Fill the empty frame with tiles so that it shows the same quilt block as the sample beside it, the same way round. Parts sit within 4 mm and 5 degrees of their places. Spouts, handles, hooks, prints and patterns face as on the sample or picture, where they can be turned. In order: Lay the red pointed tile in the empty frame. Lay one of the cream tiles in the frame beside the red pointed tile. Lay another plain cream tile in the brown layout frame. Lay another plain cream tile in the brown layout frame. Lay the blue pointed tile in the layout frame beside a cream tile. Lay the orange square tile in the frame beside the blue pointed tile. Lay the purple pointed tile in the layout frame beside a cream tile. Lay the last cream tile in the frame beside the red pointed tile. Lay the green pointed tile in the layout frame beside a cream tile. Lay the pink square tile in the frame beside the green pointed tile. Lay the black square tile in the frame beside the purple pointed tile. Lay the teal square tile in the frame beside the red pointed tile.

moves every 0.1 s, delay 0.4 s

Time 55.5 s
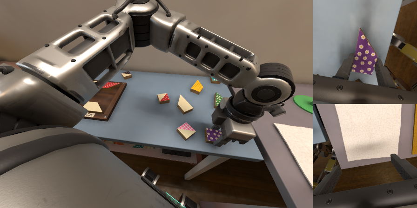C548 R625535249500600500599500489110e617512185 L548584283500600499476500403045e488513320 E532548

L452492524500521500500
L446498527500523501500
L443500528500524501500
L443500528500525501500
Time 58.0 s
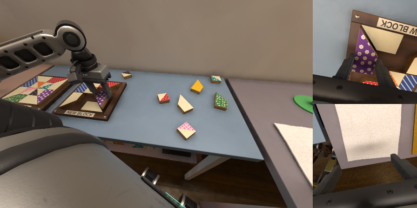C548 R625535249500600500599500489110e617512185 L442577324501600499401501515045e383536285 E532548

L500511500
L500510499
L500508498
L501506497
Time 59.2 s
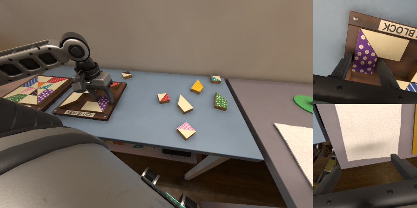C548 R625535249500600500599500489110e617512185 L442583323500600500401500515055e383536283 E532548

L501487500500500500517
L505482500500499500500
L513479499500497500500
L530481499500494500500
L546485498500491500500
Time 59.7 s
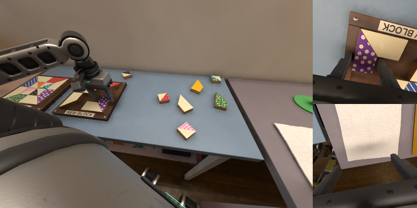C548 R625535249500600500599500489110e617512185 L442581323500600500401500515070e383536284 E532548

L558492497499488500500
L564497496499487500500e543474554
L566500496500486500500
L565500496500486499500
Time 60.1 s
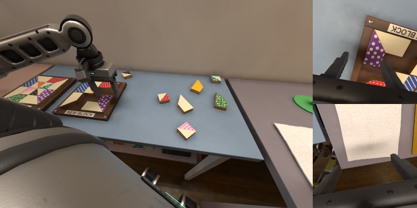C548 R625535249500600500599500489110e617512185 L452573323500600501400500508070e386533291 E532548

L565501496500486499500
L566501497500486499500e565483530
L567503496500486499500e567486523
L565505497500487499500e566489515
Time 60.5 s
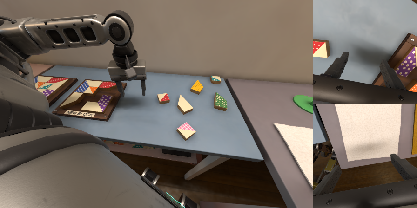C548 R625535249500600500599500489110e617512185 L479572321499600500401499489070e405522314 E532548

L561509497500488499500
L553513498501489499500
L536511499501492499500
L519507501500495499500
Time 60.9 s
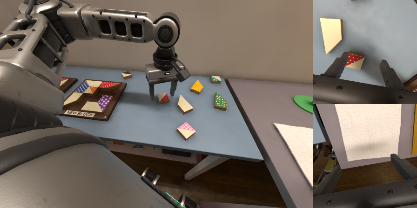C548 R625535249500600500599500489110e617512185 L507573319499600499405499469070e433515328 E532548

L508503501
L502501501
hold
hold
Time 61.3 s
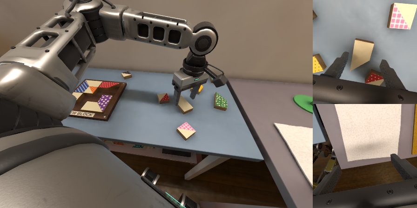C548 R625535249500600500599500489110e617512185 L527577317499600500410499456070e455514330 E532548

hold
L500507500
L500514500501500500500
L500517500
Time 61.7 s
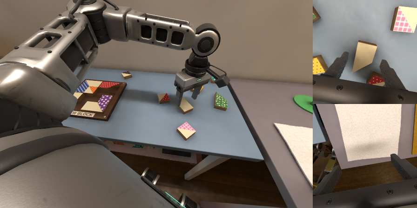C548 R625535249500600500599500489110e617512185 L528577318500600499411500455070e457515330 E532548

L500515500
L500510500
L500506500500500500460
L500502500500500500460
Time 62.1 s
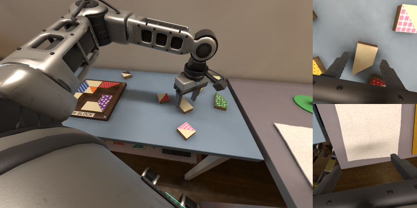C548 R625535249500600500599500489110e617512185 L528581318500600500411500455070e458517330 E532548

L500500500500500500460
L500500500500500500490
L500499500500500500490
L500494500500500500490
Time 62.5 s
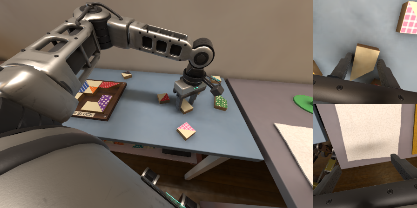C548 R625535249500600500599500489110e617512185 L528585318500600500411500455046e458519331 E532548

L499487501
L495481501500501500500
L488478503500503500500e485489499
L472480507500506500500e469488498
L455485511500510500500
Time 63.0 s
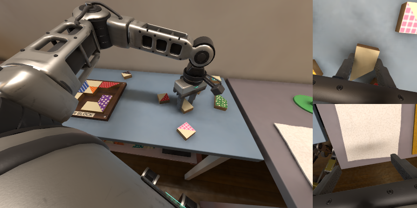C548 R625535249500600500599500489110e617512185 L528583318500600500411500455045e458519331 E532548

L443492514500512500500
L439497516500513501500
L437500516500513501500
L436500516500513501500
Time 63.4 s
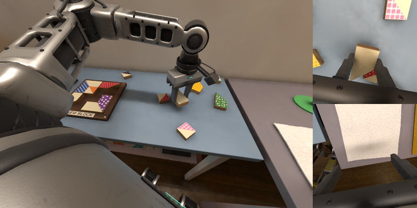C548 R625535249500600500599500489110e617512185 L519575320500600501408500461045e450514330 E532548

L436500515500513501500
L437500516500514501500
L437501516500514501500
L437503516500513501500
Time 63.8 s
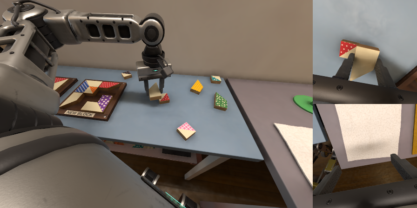C548 R625535249500600500599500489110e617512185 L492573327500600501402501480045e424518325 E532548

L441506515500512500500
L448507513500511500500
L465506509500508501500
L482503505500504501500
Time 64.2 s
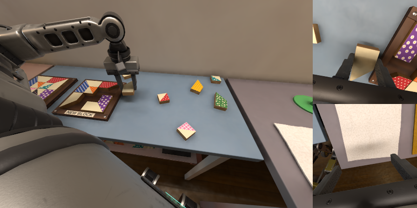C548 R625535249500600500599500489110e617512185 L465574333500600500400500500045e400525310 E532548

L493501503
hold
hold
hold
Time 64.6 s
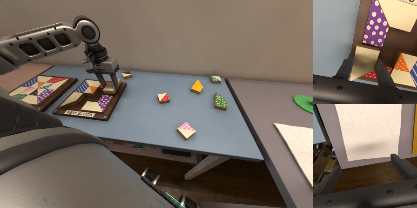C548 R625535249500600500599500489110e617512185 L446576338500600500401500514045e389531296 E532548

hold
L501501500
L501503500
L501506499
L500507499
L498508499
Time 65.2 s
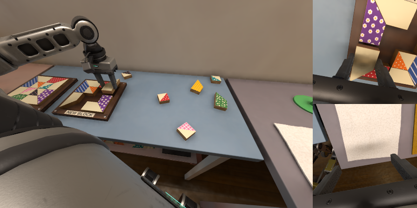C548 R625535249500600500599500489110e617512185 L445576339500600500401500514045e388531295 E532548

L497508499
L498507500
L499506500
L500506501
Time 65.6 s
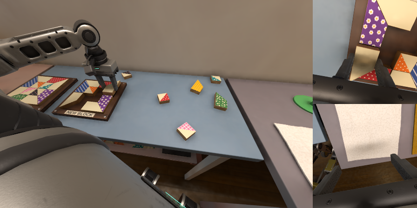C548 R625535249500600500599500489110e617512185 L445579338500600500401500514045e388531295 E532548

L501505501
hold
L501501500499501500510
L501500500500501500508
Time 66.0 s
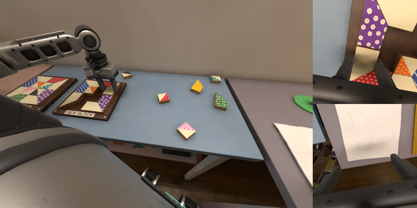C548 R625535249500600500599500489110e617512185 L445582338500600500401500514045e387531294 E532548

L500500500500500500500
hold
hold
hold
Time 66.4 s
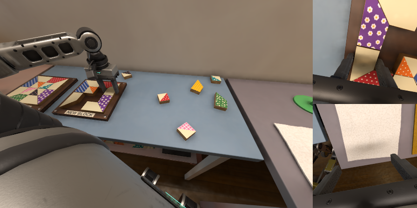C548 R625535249500600500599500489110e617512185 L445583339500600500401500515055e388531295 E532548

L500494500500500500504
L501488499500500500517
L505482499
L512479499500501500500
L529480497500502500500
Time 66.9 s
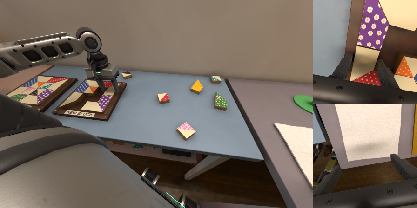C548 R625535249500600500599500489110e617512185 L445583339500600500401500515053e388531295 E532548

L545484494500503500500
L556491493500503500500e532483537
L561498492500503500500e539479539
L563500492500504500500e545480538
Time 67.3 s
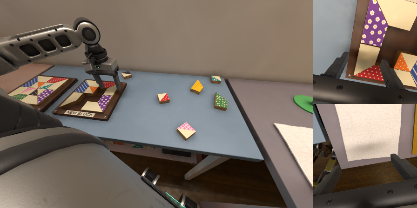C548 R625535249500600500599500489110e617512185 L447576338500600500401500515070e389530297 E532548

L563500491500504499500e549483534
L563500491500504499500
L563500491500504499500
L564500492500504499500
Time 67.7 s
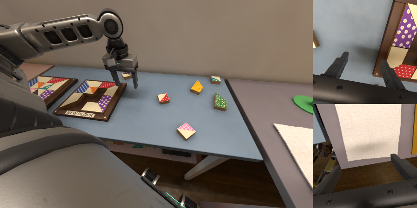C548 R625535249500600500599500489110e617512185 L470572335500600500402500519070e402524312 E532548

L564500492500503499500e561491515
L563500492500503500500e562491509
L563499492500504500500e562496504
L563500492500504499500e561500499
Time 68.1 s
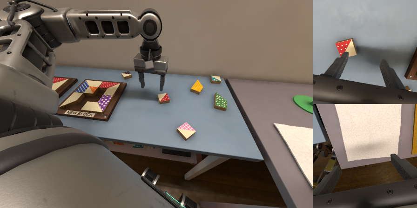C548 R625535249500600500599500489110e617512185 L497572331500600500403500525070e425517326 E532548

L563501492500504499500e561500493
L563502492501504499500e562501487
L562504492501504499500e561505482
L558509493500504499500e557511479
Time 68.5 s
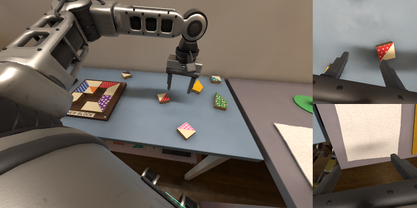C548 R625535249500600500599500489110e617512185 L525572327499600500405499530070e453514330 E532548

L551513494500503499500e550514477
L535511497e534509481
L518507499501501499500
L506503501
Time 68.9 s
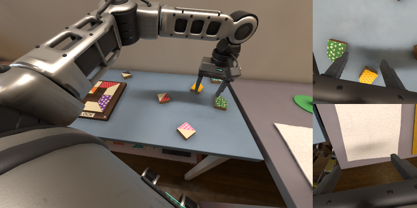C548 R625535249500600500599500489110e617512185 L552572323500600500407500536070e480515325 E532548

hold
L500500502500500500500
hold
hold
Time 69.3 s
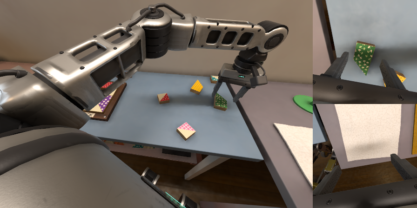C548 R625535249500600500599500489110e617512185 L568577321500600500408500538070e496519317 E532548

L500507500
L500513501
L500516501
L500516501
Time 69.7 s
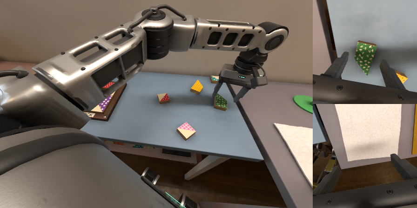C548 R625535249500600500599500489110e617512185 L568577321500600500408500539070e496519316 E532548

L500511500
L501506500500501500460
L501502500500501500460
L500500500500500500460
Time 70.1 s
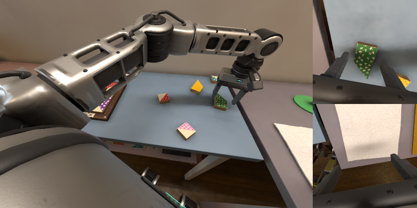C548 R625535249500600500599500489110e617512185 L568582322500600500408500539070e496522317 E532548

L500500500500500500490
L500499500500500500490
L500494500500500500490
L499488500
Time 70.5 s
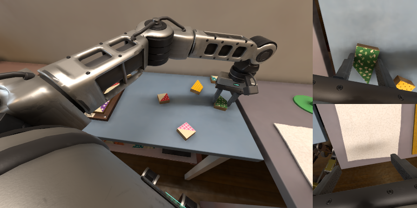C548 R625535249500600500599500489110e617512185 L569585322500600500408500539045e497524317 E532548

L495482500500498500500
L487478500500495500500
L470479500500489500500e470481516
L453484500500483500500
L440492500500479500500
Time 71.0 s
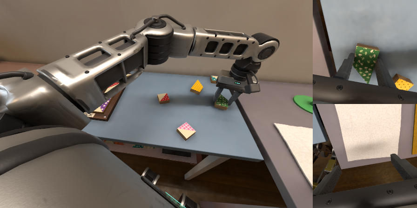C548 R625535249500600500599500489110e617512185 L568582322500600500408500539045e496523317 E532548

L434498500499476501500
L432500500499475501500e435494514
L431501500499476501500e435493507
L430500501499476501500
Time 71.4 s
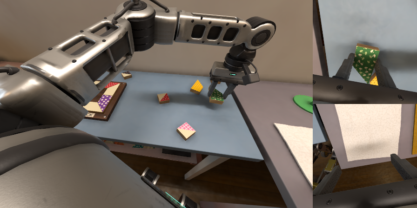C548 R625535249500600500599500489110e617512185 L556574322501600501403501524045e484516323 E532548

L430500501499475501500
L429501501500475501500
L429501501500476501500
L428501501499476501500
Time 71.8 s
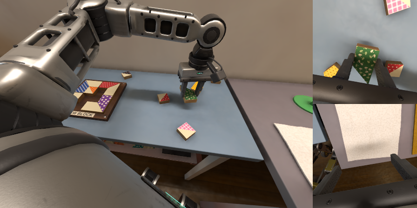C548 R625535249500600500599500489110e617512185 L528573322501600500401501489045e456513330 E532548

L427500501499476501500
L425500500500475501500
L425500500500475501500
L425501499500476501500
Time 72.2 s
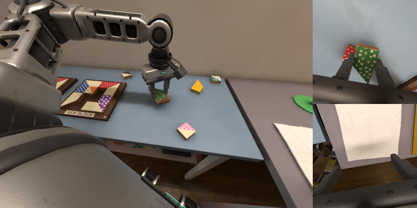C548 R625535249500600500599500489110e617512185 L497573323501600500411501454045e425516325 E532548

L424501499500476501500e457537433
L424501495499476500500e468534430
L427503492499476500500e476519429
L433505489499477501500e483500433
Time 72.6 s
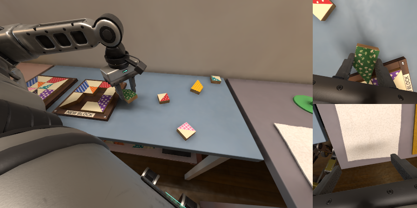C548 R625535249500600500599500489110e617512185 L466573323501600500433501425045e396526306 E532548

L443506488500480502500e490489442
L461504492500487502500e495488461
L479502496500493501500e498492480
L492502499e500495494
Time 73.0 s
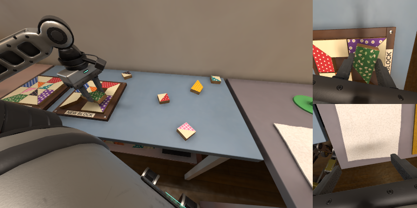C548 R625535249500600500599500489110e617512185 L434574321502600500464501407045e381539276 E532548

hold
hold
L500500500
L500500500500499500500
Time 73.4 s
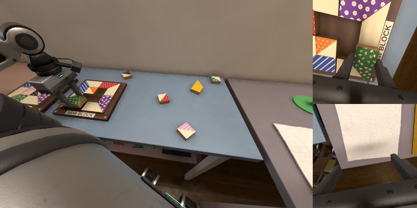C548 R625535249500600500599500489110e617512185 L417576317500600500484500401045e378535258 E532548

L499501499
L499504497e500494495
L499506498e500491496
L499507499e500492497
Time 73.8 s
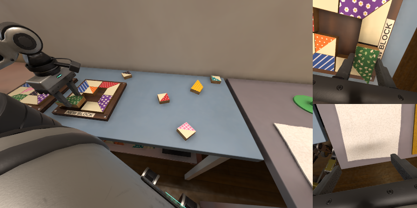C548 R625535249500600500599500489110e617512185 L416576317500600500485500401045e378535258 E532548

L500508501
L501508502
L501507502
L501506501
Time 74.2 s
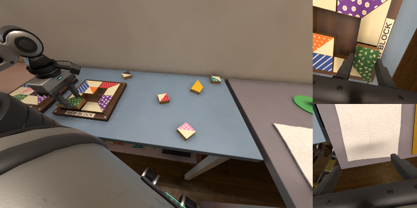C548 R625535249500600500599500489110e617512185 L416578317500600500486500401045e378533256 E532548

L499505500
L499505499
L499503499
L499501499500500500510
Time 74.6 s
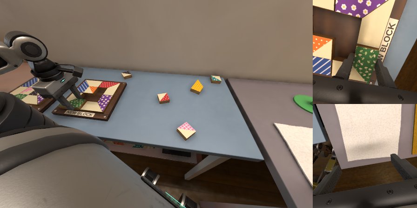C548 R625535249500600500599500489110e617512185 L416581317500600500486500401045e378531256 E532548

L499500500500500500508
L500500500
hold
hold
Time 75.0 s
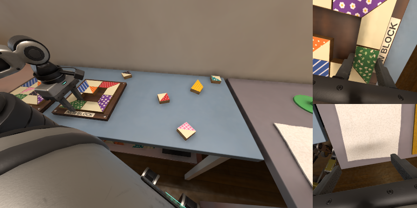C548 R625535249500600500599500489110e617512185 L416583317500600500486500401045e378531256 E532548

hold
L500494500500500500504
L500488500500500500517
L503482502500499500500
L509479504500498500500
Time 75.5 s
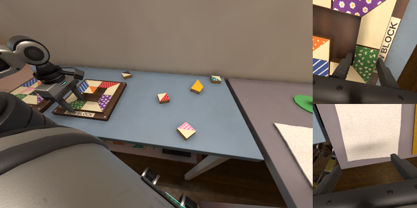C548 R625535249500600500599500489110e617512185 L416583317500600500486500401053e378531256 E532548

L522481509500494500500
L536486512500491500500e504499541
L551492513500489500500e507499553
L562497511500488500500e515497562
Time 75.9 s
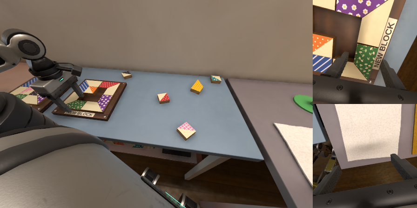C548 R625535249500600500599500489110e617512185 L416578317500600500486500401070e378531257 E532548

L571500504500488499500
L577500497500487499500
L581500489500487499500
L583500482500487499500
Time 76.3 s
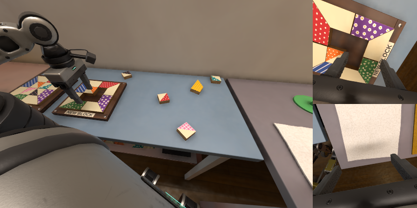C548 R625535249500600500599500489110e617512185 L431572322500600500498500400070e379530273 E532548

Re500500500 L581500476500487499500e572496564
L577500472500487499500e579493552
L571499468500487499500
L564500464500487499500
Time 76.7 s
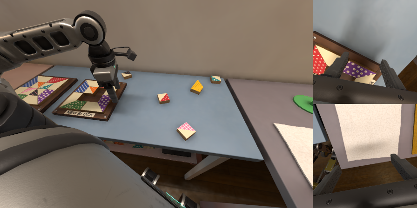C548 R625535249500600500599500489110e617512185 L463572321500600500516500401070e394529304 E532548

L557502464500487499500
L550505465500488499500
L542509469500488499500
L533513475499489499500e543500497
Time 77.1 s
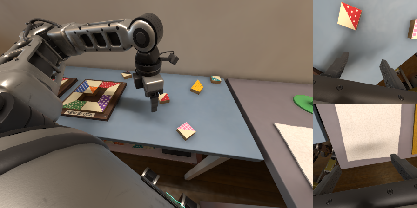C548 R625535249500600500599500489110e617512185 L496571309500600500535501406070e428526328 E532548

L521511484499493499500e526501497
L511507492500496499500
L505503497
hold
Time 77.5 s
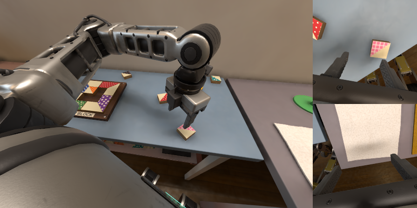C548 R625535249500600500599500489110e617512185 L518574293500600501551501414070e458526331 E532548

hold
hold
L499506500
L499512500
